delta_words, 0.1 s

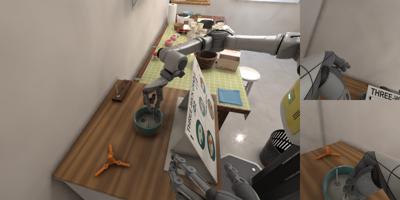R 12 513 469, 3 88 -47, -99 -4 -12, 0, tips 17 42 134, 18 60 136, 7 47 78, -11 43 70. L 110 321 137, -12 44 89, 98 19 4, 104, tips 9 10 133, 25 -112 135, 6 -113 135, -11 -113 131. Base. Camera 599, -1 70 72, 100 1 0

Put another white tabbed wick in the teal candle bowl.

R right 3 down 1 near 1t500501500i500498499m500500500r500500501 L right 0 tipaway 0 B500500500
